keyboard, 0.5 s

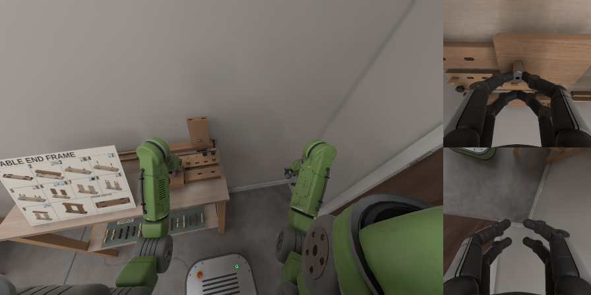R 350 639 357, 7 99 16, -42 -11 90, 20, tips 19 -18 147, 18 18 146, -18 18 147, -18 -18 147. L -226 589 387, -6 93 37, -99 0 -16, 9, tips 19 13 146, 18 -12 146, -18 -4 145, -18 5 145. Base. Camera 1552, 0 75 66, 100 0 0

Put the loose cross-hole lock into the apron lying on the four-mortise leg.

R> x1 L> f6 x9
